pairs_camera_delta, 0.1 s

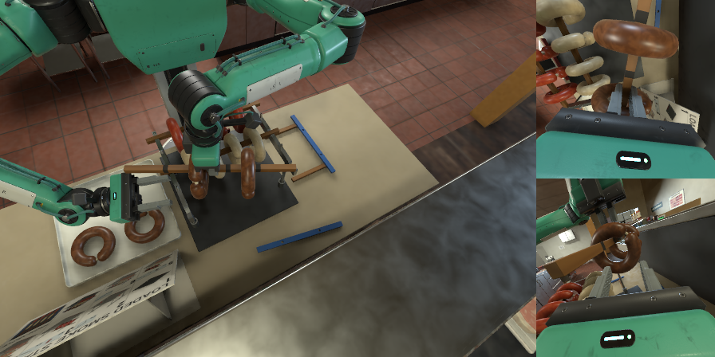R -245 29 624, 98 -18 4, 18 93 -31, 50. L -126 -27 599, -7 47 88, 6 88 -47, 13. Base. Camera 864, 7 -47 -88

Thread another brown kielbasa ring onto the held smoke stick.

R: position x=-32 y=-3 z=+4 rotation rx=-8.0 ry=-13.3 rz=-0.3 | L: position x=+1 y=-1 z=-1 rotation rx=+0.0 ry=+0.1 rz=-0.1 grip=-13 | base forward=+0 left=+0 turn_left=+0.0
